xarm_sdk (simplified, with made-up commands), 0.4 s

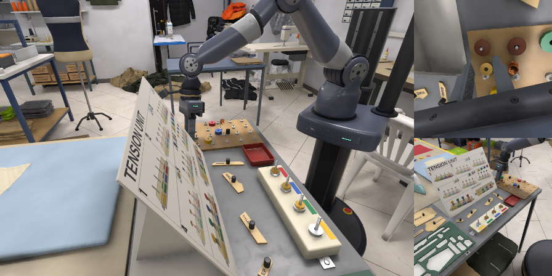R 572 -300 49, 22 12 -97, -45 -87 -21, 29. Base. Camera 1023 185 419, -64 -58 -50, -66 75 -2
arm.set_servo_cartesian([571.6, -300.2, 48.6, -167.7, -7.7, -28.8])
arm.set_gripper_position(223)
base.move(0.0, 0.0, 0.0)

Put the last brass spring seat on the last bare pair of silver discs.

arm.set_servo_cartesian([565.7, -292.5, 28.4, -167.7, -7.7, -28.8])
base.move(0.0, 0.1, 0.0)
